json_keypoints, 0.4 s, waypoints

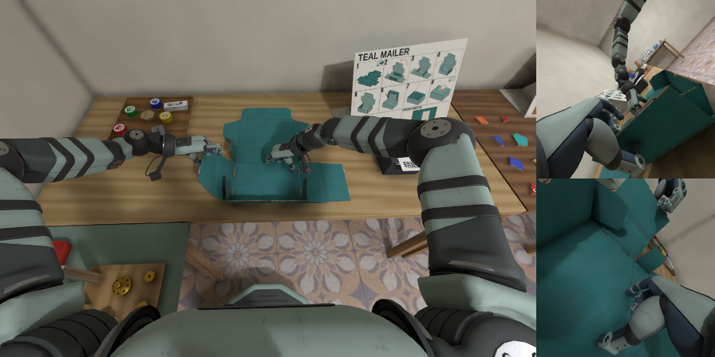R 562 -50 13, 1 0 -100, 33 94 0, 51, tips 13 -5 103, 13 82 104, 6 36 62, -8 34 55. L 524 156 111, 9 -49 -87, -17 85 -50, 28, tips 12 -12 90, 13 -68 92, 6 -37 62, -8 -34 55. Base. Head -1 58. Camera 118 1 644, 53 -1 -85, -2 -100 0
{"right": {"points": [560.6, -49.5, 132.7, 550.3, -83.2, 12.6, 574.1, -16.0, 12.8], "thumb": [13.2, -4.6, 103.3], "index": [12.6, 82.4, 104.4], "middle": [5.6, 36.3, 62.0], "ring": [-8.1, 33.5, 55.3]}, "left": {"points": [512.9, 214.7, 215.2, 520.1, 176.4, 99.2, 528.4, 135.7, 123.0], "thumb": [12.4, -11.8, 90.4], "index": [12.9, -67.8, 91.6], "middle": [5.5, -36.8, 62.1], "ring": [-8.4, -34.0, 55.4]}, "base": [0.0, 0.0, 0.000], "head": [-0.023, 1.012]}

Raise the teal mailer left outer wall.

{"right": {"points": [558.9, -53.1, 116.1, 550.1, -80.0, -3.8, 568.8, -27.0, -3.9], "thumb": [12.0, 6.3, 104.3], "index": [13.3, 68.0, 106.6], "middle": [5.6, 36.4, 61.7], "ring": [-8.1, 33.5, 54.7]}, "left": {"points": [516.6, 125.4, 236.9, 519.6, 108.1, 115.7, 528.7, 62.9, 132.2], "thumb": [12.7, -10.3, 90.2], "index": [12.7, -68.4, 91.3], "middle": [5.5, -36.9, 61.8], "ring": [-8.4, -34.1, 55.0]}, "base": [-0.1, 0.0, 0.000], "head": [-0.022, 1.012]}
